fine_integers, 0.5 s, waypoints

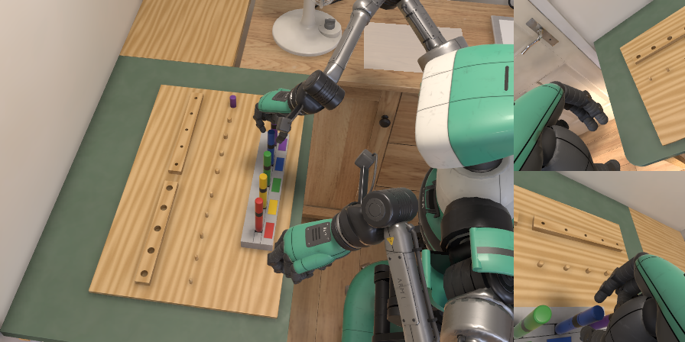R 487 -138 146, 4 -1 -100, 87 -49 4, 19, tips 15 23 124, 15 69 126, 7 45 64, -10 41 59, -21 39 53. L 381 248 280, 0 -1 -100, -99 -15 1, 42, tips 15 -18 124, 23 -75 125, 6 -75 125, -10 -40 66, -21 -39 59. Base. Camera 387 698 1121, 9 -59 -80, -99 -15 0
48655,-13829,14555,26872,15681,381,1899,1516,2315,12440,1486,6917,12552,670,4510,6422,-963,4081,5880,-2123,3949,5279,38068,24847,27951,23710,-20447,52,4182,1513,-1807,12426,2341,-7479,12545,627,-7500,12516,-1026,-4024,6632,-2129,-3948,5910,0,0,0

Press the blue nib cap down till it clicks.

47806,-12229,13109,26574,15515,608,3030,1518,1478,12436,1553,7857,12550,572,4378,7414,-975,4021,6537,-2168,4017,5828,38035,24859,27931,23710,-20447,52,4180,1523,-1729,12388,2339,-7486,12544,624,-7505,12512,-1029,-4029,6644,-2097,-3951,5911,-1,-63,-4
